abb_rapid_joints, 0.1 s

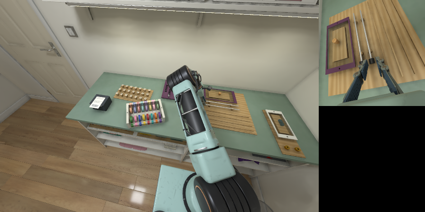R joints -27 74 -40 67 10 46 97, 669 -80 858, 8 -51 -86, -100 1 -10, 30. Torso joints 432. Base. Camera -6 151 1563, 62 13 -78, 20 -98 0
MoveAbsJ [-26.7,74.1,-40.0,67.3,10.4,45.9,97.3], vmax, fine, tool0;
g_MoveTo 29.9;
Set_torso [432.5];
Set_base [0.0,0.0,0.0];

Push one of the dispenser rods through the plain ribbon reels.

MoveAbsJ [-26.2,76.1,-39.7,65.8,10.7,45.4,98.0], vmax, fine, tool0;
Set_base [0.1,0.0,0.0];
